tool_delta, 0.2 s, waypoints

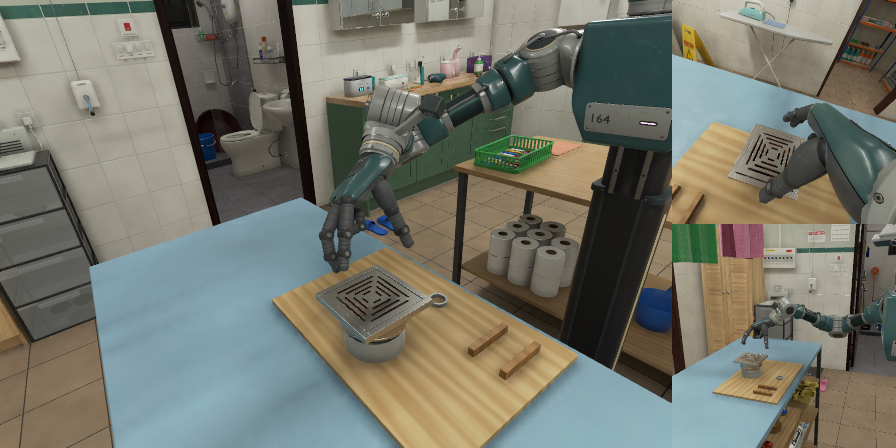R 31 274 453, 16 90 -41, -85 -8 -52, 96, tips 15 -12 123, 24 105 124, 6 106 126, -10 40 66, -21 39 59. Base. Camera 434, -4 45 89, 100 9 0

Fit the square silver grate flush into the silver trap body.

R493492472500500500500t500500500i500500500m500500500r500500500l500500500
